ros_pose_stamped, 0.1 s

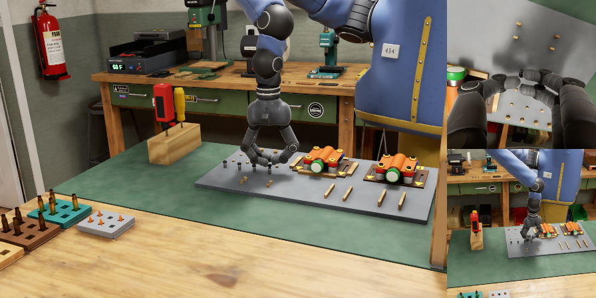R 680 -61 40, 0 -1 -100, 57 -82 0, 0, tips 0 -14 159, 15 12 160, -15 7 159. Camera 1516 794 515, -59 -74 -34, -77 64 -6
pose: {position: {x: 0.6795, y: -0.0613, z: 0.0401}, orientation: {x: 0.955, y: 0.298, z: -0.001, w: 0.003}}
gripper: {position: 0.0004}
thumb: {thumb_x: 0.0000, thumb_y: -0.0135, thumb_z: 0.1586}
index: {index_x: 0.0152, index_y: 0.0119, index_z: 0.1605}
middle: {middle_x: -0.0152, middle_y: 0.0069, middle_z: 0.1588}

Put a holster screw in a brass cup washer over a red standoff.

pose: {position: {x: 0.6773, y: -0.0603, z: 0.0541}, orientation: {x: 0.955, y: 0.298, z: -0.001, w: 0.002}}
gripper: {position: 0.0003}
thumb: {thumb_x: 0.0000, thumb_y: -0.0110, thumb_z: 0.1570}
index: {index_x: 0.0152, index_y: 0.0091, index_z: 0.1588}
middle: {middle_x: -0.0152, middle_y: 0.0075, middle_z: 0.1590}
